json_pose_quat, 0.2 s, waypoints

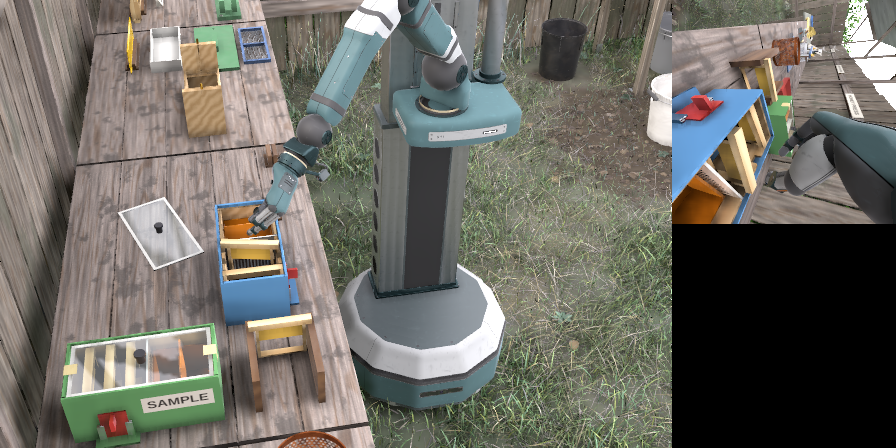R 476 -536 183, -7 -70 -71, 98 -16 7, 17, tips 15 24 125, 15 69 126, 7 44 74. Base. Camera 1808 -582 1222, -77 13 -62, 18 98 -1
{"arm": {"position": [0.476, -0.536, 0.183], "rotation": [0.269, 0.713, 0.590, -0.269], "gripper": 0.017, "thumb": [0.015, 0.024, 0.125], "index": [0.015, 0.069, 0.126], "middle": [0.007, 0.044, 0.074]}, "base": [0.000, 0.000, 0.000]}

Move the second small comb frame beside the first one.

{"arm": {"position": [0.474, -0.539, 0.174], "rotation": [0.263, 0.720, 0.585, -0.267], "thumb": [0.015, 0.025, 0.125], "index": [0.015, 0.068, 0.126], "middle": [0.007, 0.044, 0.073]}}
